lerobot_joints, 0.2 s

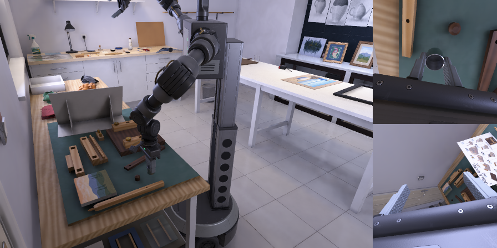R joints 148 61 -113 107 -44 25 -1, 550 -282 722, 60 62 -50, -1 -63 -78, 110. L joints 74 66 -122 109 -46 -20 -29, 339 454 76, 0 0 -100, 42 -91 0, 34. Torso joints 920. Base. Camera 296 1377 736, -11 -89 -43, -99 12 1
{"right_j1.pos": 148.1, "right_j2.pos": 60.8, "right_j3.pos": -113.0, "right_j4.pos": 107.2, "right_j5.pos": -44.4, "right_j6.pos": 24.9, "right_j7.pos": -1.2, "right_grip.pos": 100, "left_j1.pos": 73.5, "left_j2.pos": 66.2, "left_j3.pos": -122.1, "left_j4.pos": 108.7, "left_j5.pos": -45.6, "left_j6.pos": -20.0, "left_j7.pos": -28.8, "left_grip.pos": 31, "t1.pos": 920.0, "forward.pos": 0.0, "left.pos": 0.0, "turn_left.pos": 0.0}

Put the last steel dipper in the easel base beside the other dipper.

{"right_j1.pos": 148.0, "right_j2.pos": 60.7, "right_j3.pos": -113.0, "right_j4.pos": 107.1, "right_j5.pos": -44.3, "right_j6.pos": 24.9, "right_j7.pos": -1.2, "right_grip.pos": 100, "left_j1.pos": 74.9, "left_j2.pos": 66.9, "left_j3.pos": -121.6, "left_j4.pos": 110.0, "left_j5.pos": -47.5, "left_j6.pos": -19.7, "left_j7.pos": -28.0, "left_grip.pos": 22, "t1.pos": 919.9, "forward.pos": 0.0, "left.pos": 0.0, "turn_left.pos": 0.0}
